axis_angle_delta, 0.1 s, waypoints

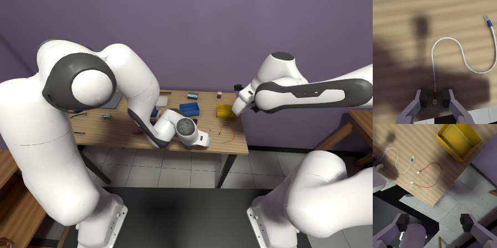R 442 -277 208, 12 11 -99, 55 -83 -2, 80. L 389 -22 18, 39 -11 -91, -26 -96 0, 22. Camera -86 1 711, 65 1 -76, 1 -100 0

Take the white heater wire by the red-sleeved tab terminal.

right position: 0.0 0.0 0.0
left position: 0.0 0.0 -0.1; rotation: -0.06 -1.00 0.00 0.5
